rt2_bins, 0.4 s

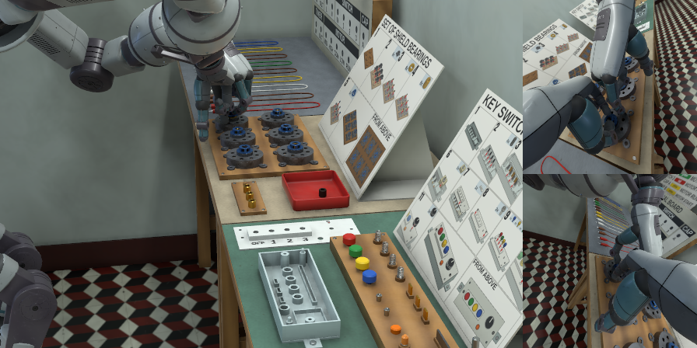R 540 -164 38, -2 -2 -100, 69 73 -3, 69, tips 21 -3 153, 22 119 154, 9 54 93. L 609 -99 36, 0 0 -100, -36 93 0, 6, tips 24 -38 134, 27 -74 136, 9 -55 79. Base. Camera -86 -1877 707, 36 84 -40, 92 -40 -1

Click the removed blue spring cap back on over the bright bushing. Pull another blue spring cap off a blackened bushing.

0 128 128 128 128 128 128 110 128 128 128 128 127 127 128 128 128 129 133 139 128 128 128 255 128 129 129 128 126 129 128 128 128 128 128 128
